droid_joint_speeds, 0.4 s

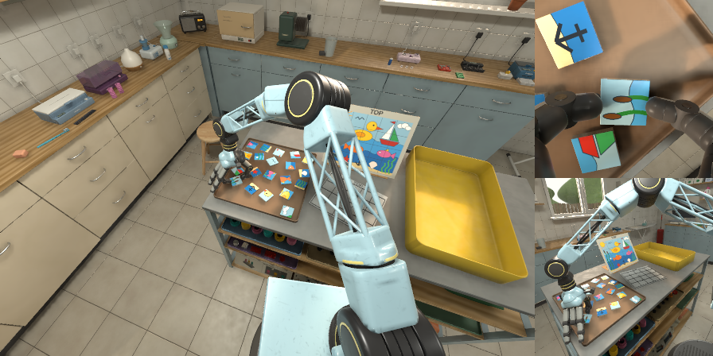R joints -18 59 30 79 -25 62 -68, 634 448 27, -23 -9 -97, -50 86 4, 41, tips 0 -33 158, 30 117 164, 0 32 160, -30 117 163. Torso joints 578. Base. Camera 16 214 844, 62 8 -78, 14 -99 0

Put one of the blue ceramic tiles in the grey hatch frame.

[0.26, -0.19, 0.07, 0.29, -0.09, -0.03, -0.24, 0.76, 0.000, -0.003, -0.001, 0.000, 0.003, -0.003, 0.000, 0.000, 0.000, 0.000, 0.006, -0.002, -0.001, 0.000, 0.000, 0.000]
